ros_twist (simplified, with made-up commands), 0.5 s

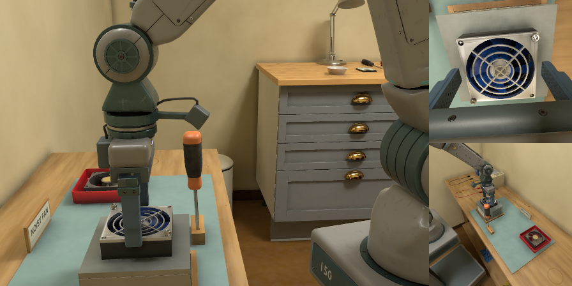R 460 -97 133, 0 0 -100, 21 98 0, 104. Camera 504 438 408, -27 -91 -30, -96 28 0

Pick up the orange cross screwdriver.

twist: {linear: {x: -0.005, y: -0.011, z: 0.035}, angular: {x: 0.00, y: 0.00, z: 0.00}}
gripper: {position: 0.104}
